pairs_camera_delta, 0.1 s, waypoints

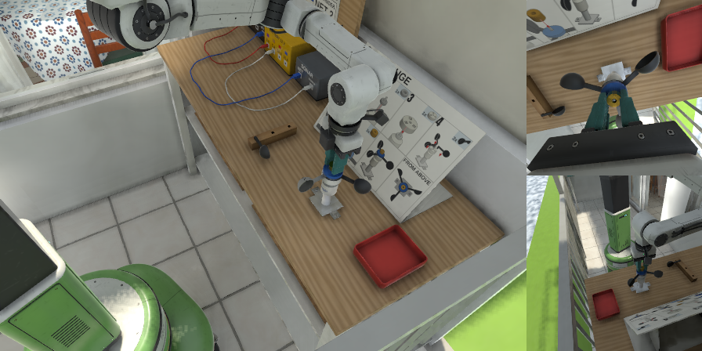R 172 -28 902, -1 64 77, 40 71 -58, 23. Base. Camera 842, 0 -64 -77

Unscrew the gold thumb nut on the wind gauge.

position x=+0 y=-2 z=-2 rotation rx=+0.2 ry=-33.4 rz=-40.5 grip=-23 | base forward=+0 left=+0 turn_left=+0.0
